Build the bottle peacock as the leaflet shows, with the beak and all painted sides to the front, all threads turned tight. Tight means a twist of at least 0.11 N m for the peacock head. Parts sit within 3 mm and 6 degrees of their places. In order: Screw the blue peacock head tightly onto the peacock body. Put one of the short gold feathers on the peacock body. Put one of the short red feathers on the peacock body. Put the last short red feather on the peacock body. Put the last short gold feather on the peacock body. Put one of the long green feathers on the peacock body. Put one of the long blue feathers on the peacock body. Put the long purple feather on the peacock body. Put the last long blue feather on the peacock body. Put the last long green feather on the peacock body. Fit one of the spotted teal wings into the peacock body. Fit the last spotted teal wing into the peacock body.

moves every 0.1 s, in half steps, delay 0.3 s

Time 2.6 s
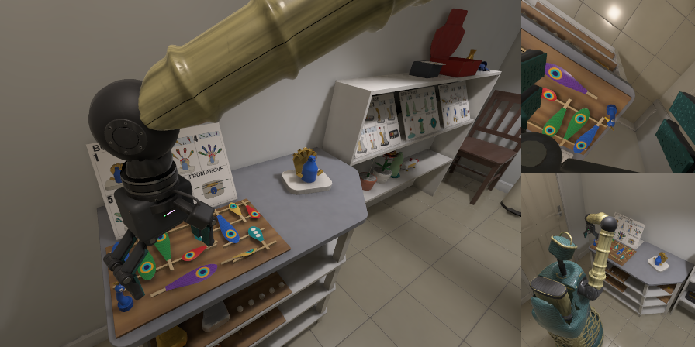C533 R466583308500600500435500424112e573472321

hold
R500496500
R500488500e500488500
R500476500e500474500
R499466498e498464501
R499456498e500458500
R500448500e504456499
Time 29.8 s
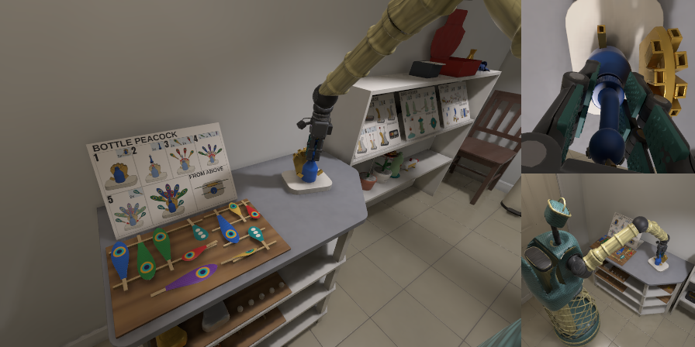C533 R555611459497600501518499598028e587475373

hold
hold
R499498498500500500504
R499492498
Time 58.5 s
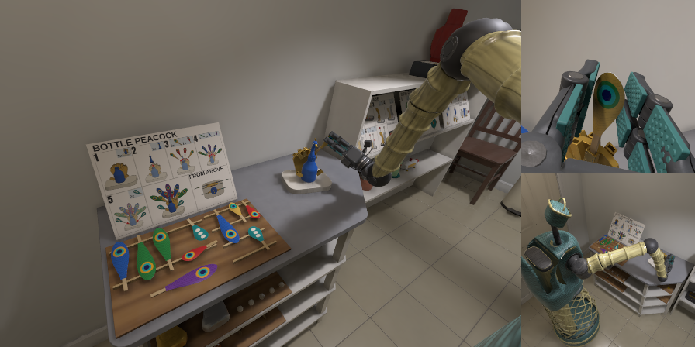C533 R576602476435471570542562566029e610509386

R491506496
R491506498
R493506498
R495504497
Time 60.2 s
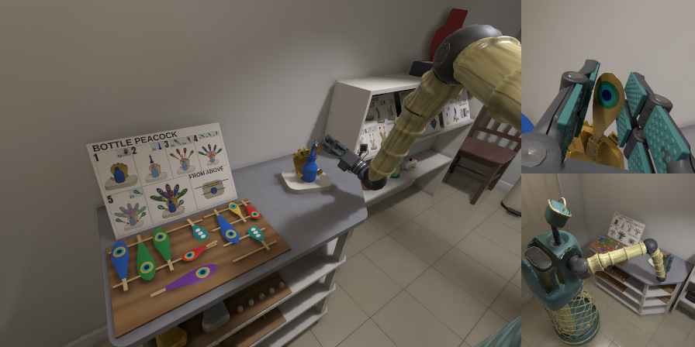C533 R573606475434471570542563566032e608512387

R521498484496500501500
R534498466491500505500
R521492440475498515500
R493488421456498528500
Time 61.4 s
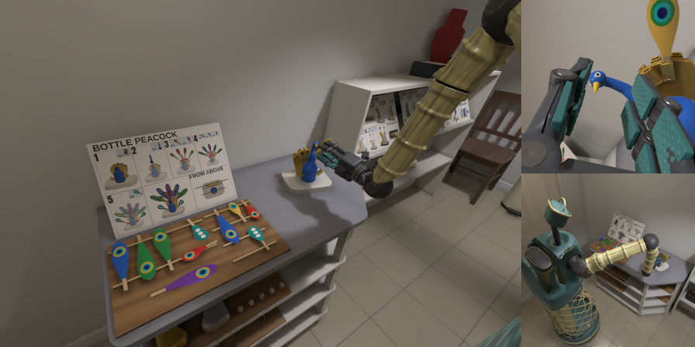C533 R561602448445495583510599513042e619489379

R421502438449524534500e497492497
R424504441451524534500
R424504441453526533500
R424506440455530533500e472504505
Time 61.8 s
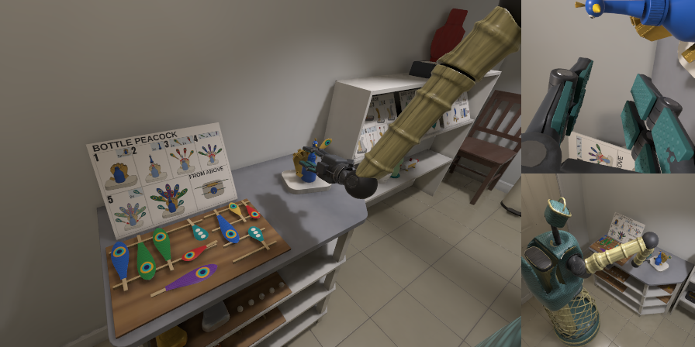C533 R544602434455515588482595475042e621484376

R426508441455534533500e469510508
R429508442456534530500e463510510
R427508443458536530500e457512511
R426510441458540530500e451516511
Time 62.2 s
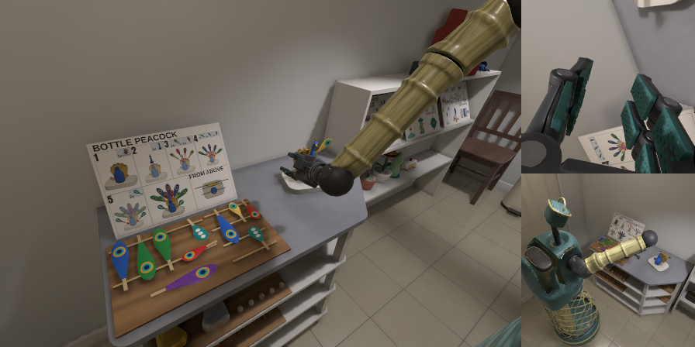C533 R527603421467537587451572451042e616484377

R427510443460542527500e451520511
R429510442462542527500
R428512440462544527500
R426514441464548526500e446536514
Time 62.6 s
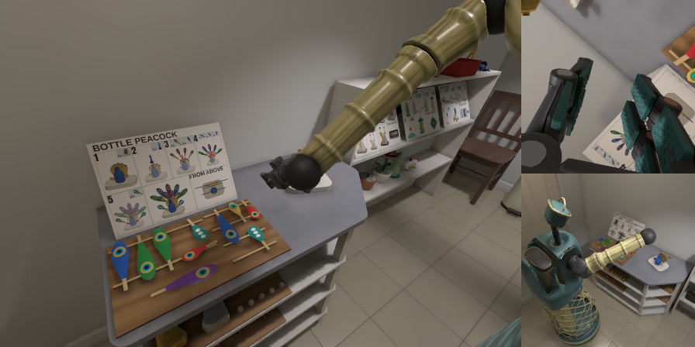C533 R511605408481558579422540452042e606487379

R424518441465550524500
R424520441466550521500
R426520441468550521500
R426520441470552520500e440552508
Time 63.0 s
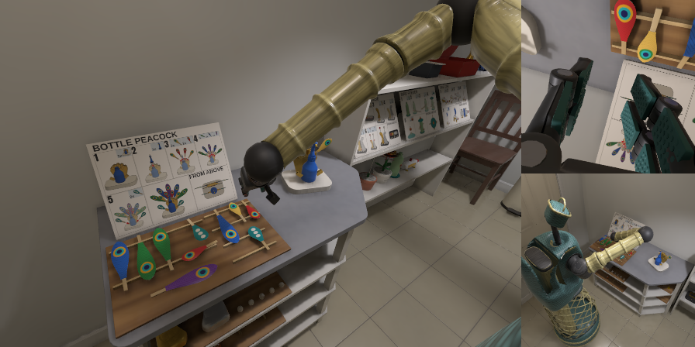C533 R495608394492576564404510476042e594494382

R424524441472556518500
R424530441473556515500
R424536440476558512500
R426540439478560510500
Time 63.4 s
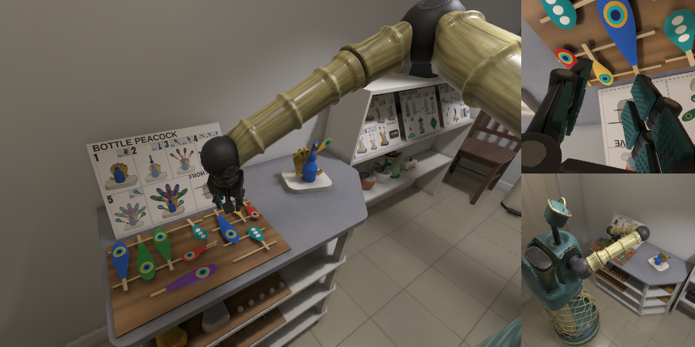C533 R478612381501589545401493515042e580503384

R426544441479560508500
R429546442481558507500e433568489
R442548451485552504500
R460548465488542503500
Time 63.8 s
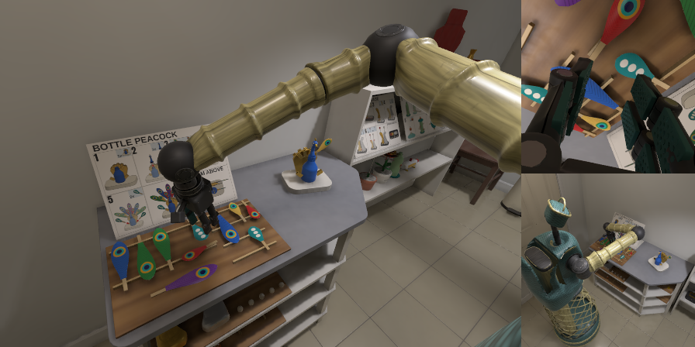C533 R461620367508596525420491559042e563515383

R478542481492530502500
R492532494496518501500
R500518500498508501500
R502506501
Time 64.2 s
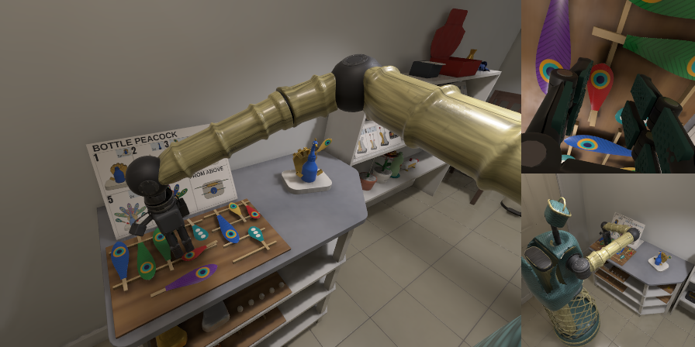C533 R448631357512599509450498586042e549529380

hold
hold
hold
hold
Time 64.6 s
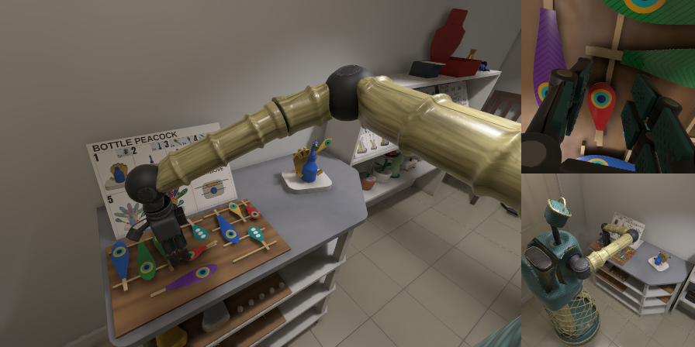C533 R447635356513599506457500590042e548532380

hold
R502500499
hold
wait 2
R502510499501502498500
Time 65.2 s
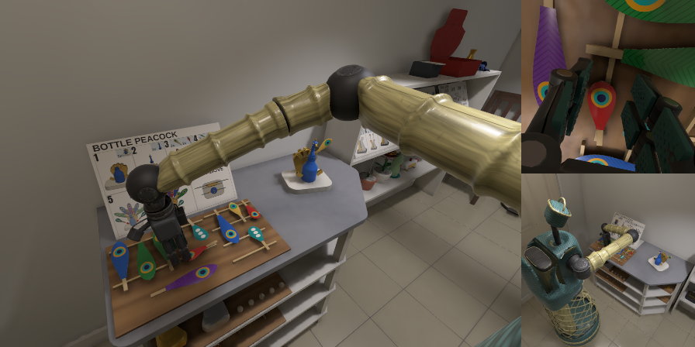C533 R448635356513599506457500590042e548532380

R506522500504502493500
R506526500
R502522501
R502514501
R502508499
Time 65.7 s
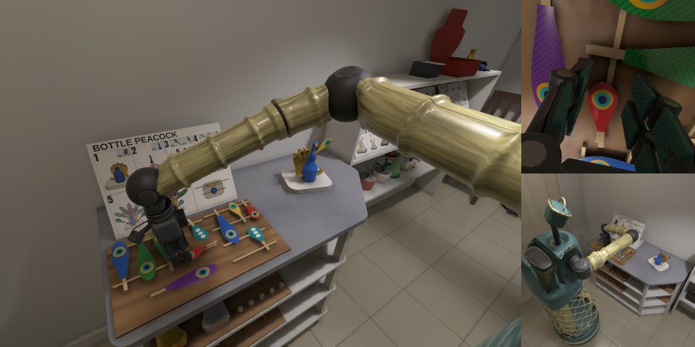C533 R448638356515599507458500591042e547533380

hold
R500502500
R500500500500500500483
hold
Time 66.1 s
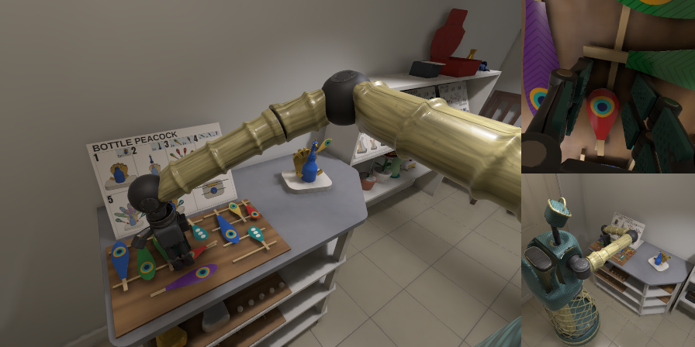C533 R449641356516598507458500591042e546535380

hold
hold
hold
hold
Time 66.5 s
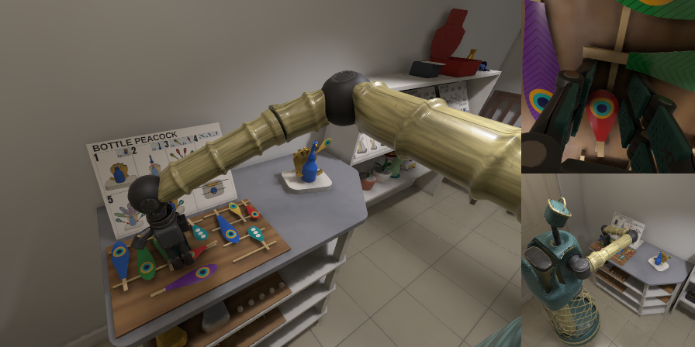C533 R449642356516598507458500591034e546535380

R500486500
R502472499501502502500
R509456502503508505500
R522446506506514509500
R556436514510522516500
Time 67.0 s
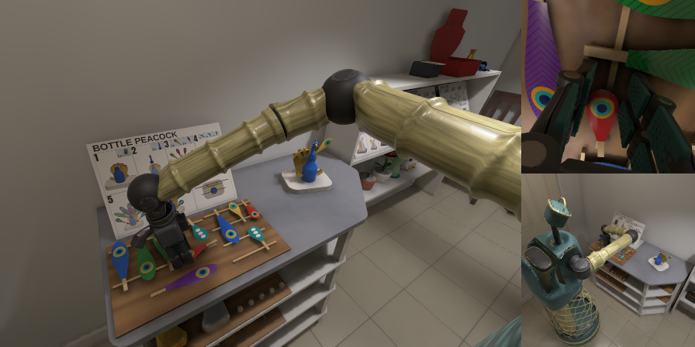C533 R449639356516598507458500591034e546534380

R589434522514530521500e613442530
R607436529517532524500e638448529
R611440537517534524500e644454522
R607444544515534525500e646460513
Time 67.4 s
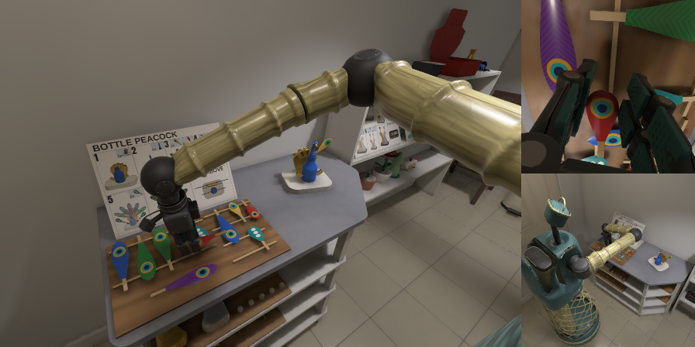C533 R458627359507599513471490595034e556525383

R601446554515532525500e650470506
R599446563515532527500e652482497
R599448567514534529500
R594448572514534529500
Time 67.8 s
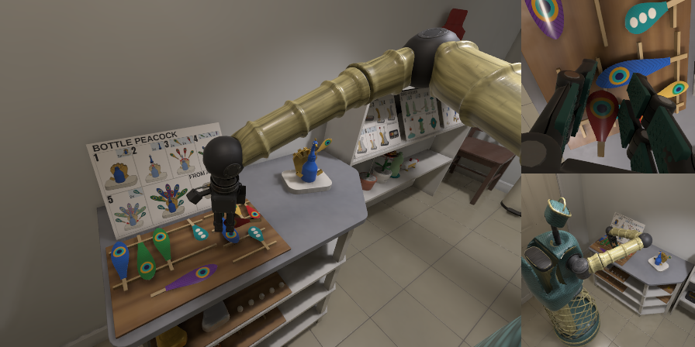C533 R482614368492596525500474597034e588514388

R590448575515532531500
R589448578515530531500e647522463
R587448578515530531500e640530457
R586450581515530533500e636534449
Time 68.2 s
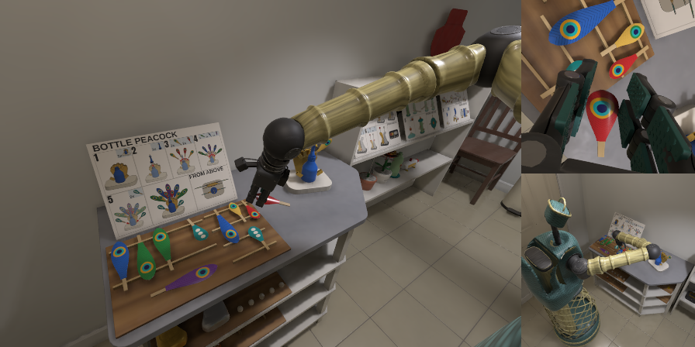C533 R503602383479589540531468590034e623512385

R586450583516530535500
R585448585514530536500
R583448588514530536500
R578452591514528536500
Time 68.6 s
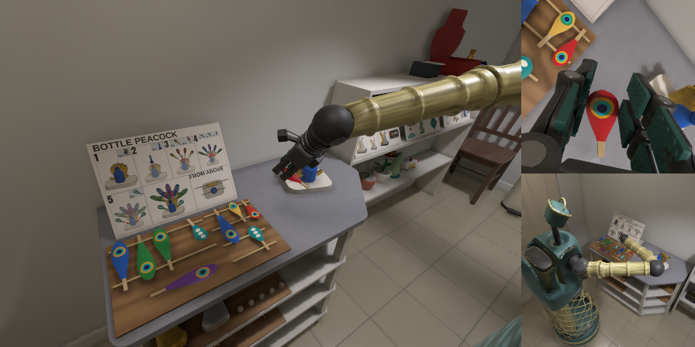C533 R523591401468577555558470576034e655517375

R577452593512526536500
R575452596512526538500
R571454597512526538500
R567454602513524540500
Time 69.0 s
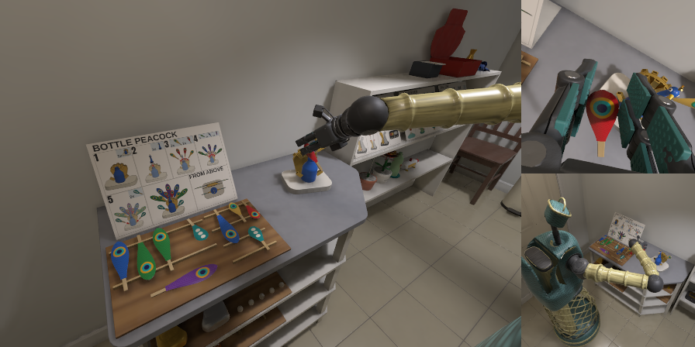C533 R541579421462562569580483558034e678524362

R562456608513522540500
R560466610510522539500
R554480610510522539500e504526499
R535518600511522541500
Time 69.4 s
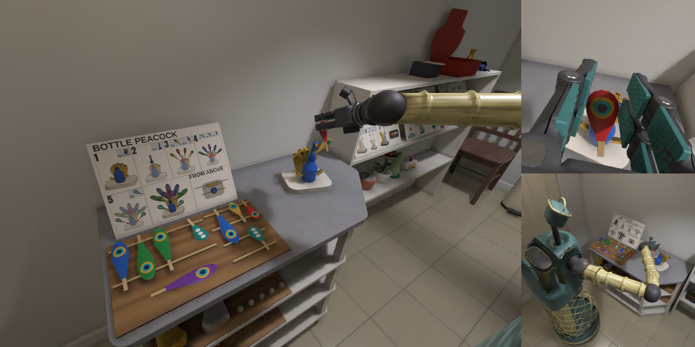C533 R557569443461544581591505542034e690530352

R515558587511520541500
R494576553511516534500
R481580522507512527500
R480560503505508519500
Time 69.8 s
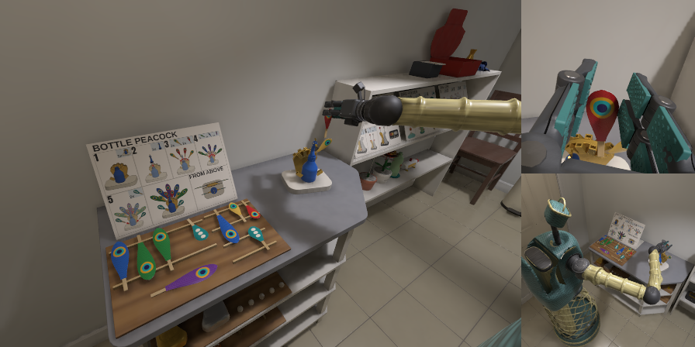C533 R568569466464526589591531528034e691535351

R484538500503506510500
R492518500501502504500
hold
R498498499500500500500
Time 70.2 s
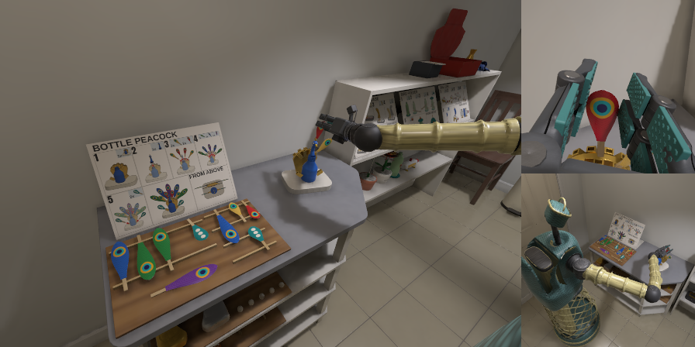C533 R565584472467515593586546523034e684543357

hold
R498500499
R498504499500502500500
R495508497
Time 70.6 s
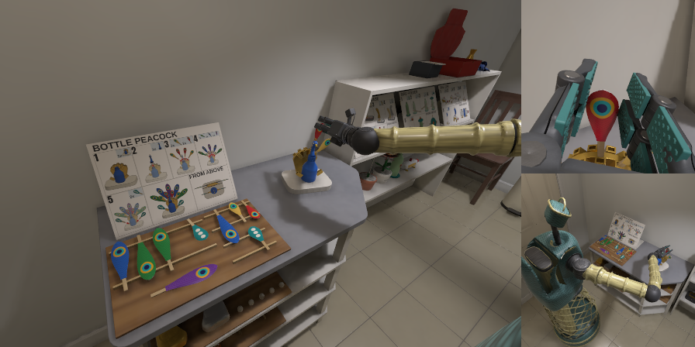C533 R565585472468515593585547522034e683544358

R495510497
R498510499
R498510499
R498510499
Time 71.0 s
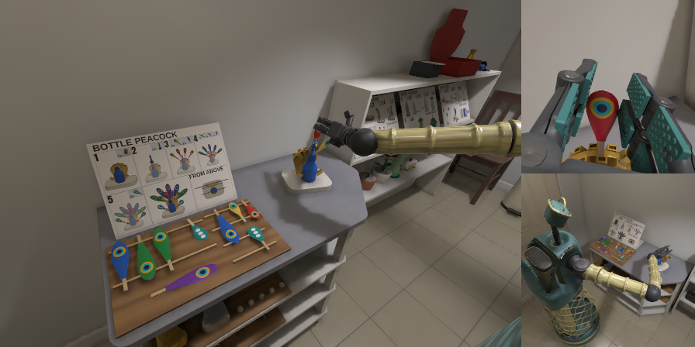C533 R564586471468515594586547521034e682545359

R498510499
R498510499499500502500
R498508499
R498508499501500502500
